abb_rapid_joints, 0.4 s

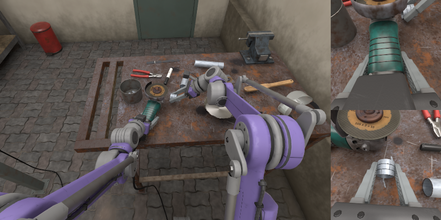R joints 6 32 114 46 75 95, 584 -82 19, 23 66 -71, 94 -34 -2, 35. L joints -11 7 139 15 30 -20, 477 36 17, 74 -30 -60, -37 -93 0, 60. Torso joints 279. Camera 32 -5 665, 59 -4 -80, -7 -100 0
T_ROB_R: MoveAbsJ [6.3,31.9,114.1,45.8,75.3,94.7], vmax, fine, tool0;
T_ROB_R: g_MoveTo 35.1;
T_ROB_L: MoveAbsJ [-11.5,7.3,139.0,14.5,30.5,-20.3], vmax, fine, tool0;
T_ROB_L: g_MoveTo 60.3;
Set_torso [279.5];

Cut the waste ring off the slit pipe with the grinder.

T_ROB_R: MoveAbsJ [6.1,31.7,114.0,45.3,75.1,94.8], vmax, fine, tool0;
T_ROB_R: g_MoveTo 25.2;
T_ROB_L: MoveAbsJ [-11.5,6.4,137.9,14.4,30.5,-20.2], vmax, fine, tool0;
T_ROB_L: g_MoveTo 50.3;
